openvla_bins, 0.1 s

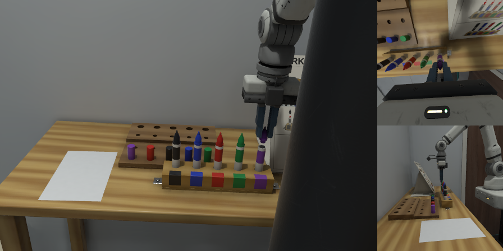R 167 13 747, -4 91 42, 100 4 0, 13. Base. Camera 463, 4 -90 -43

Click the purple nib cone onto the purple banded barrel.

128 130 128 128 128 128 0 128 128 128
